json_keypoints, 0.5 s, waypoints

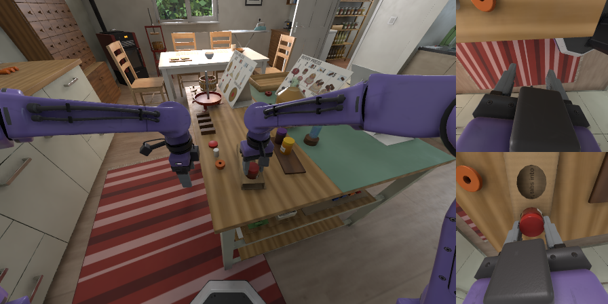R 489 -92 856, 0 -1 -100, 22 -98 1, 47. L 444 129 879, 0 0 -100, -100 -4 0, 64. Base. Camera 132 0 1280, 72 0 -69, 0 -100 0
{"right": {"points": [488.7, -91.2, 976.0, 481.8, -59.6, 855.7, 496.5, -124.6, 856.2]}, "left": {"points": [444.5, 128.6, 999.3, 402.5, 127.1, 879.3, 486.3, 130.8, 879.3]}, "base": [0.0, 0.0, 0.000]}

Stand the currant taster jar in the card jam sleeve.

{"right": {"points": [488.7, -90.9, 966.6, 482.5, -61.6, 846.4, 496.1, -121.6, 846.8]}, "left": {"points": [444.3, 128.5, 999.5, 402.4, 127.0, 879.5, 486.1, 130.7, 879.5]}}
